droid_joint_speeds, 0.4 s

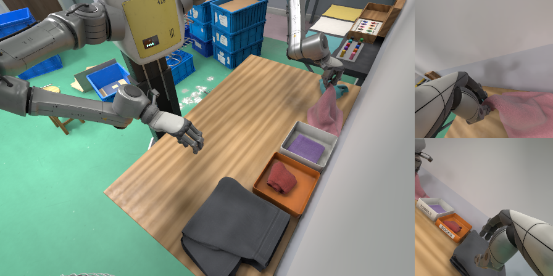R joints 79 79 -111 131 -13 -38 113, 579 -194 1057, 32 19 -93, 86 36 37, 41, tips 14 22 134, 25 79 136, 7 79 136, -11 79 132. L joints 78 72 -108 100 48 -69 125, 676 500 968, 3 6 -100, -49 -87 -7, 2, tips 18 -46 132, 25 -63 135, 7 -65 135, -11 -59 132. Torso joints 803. Base. Camera 955 -396 1601, -51 36 -78, 64 76 -7

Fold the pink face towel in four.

[-0.01, 0.03, 0.07, -0.06, 0.13, 0.26, 0.12, 0.60, 0.000, 0.000, 0.000, 0.000, 0.000, 0.000, 0.000, 0.000, 0.000, 0.000, 0.002, 0.000, 0.22, 0.20, -0.01, 0.34, 0.06, -0.11, -0.09, 1.00, 0.000, 0.000, 0.000, 0.000, 0.000, 0.000, 0.000, 0.000, 0.000, 0.000, 0.000, 0.000, -0.001, 0.000, 0.000, 0.000]
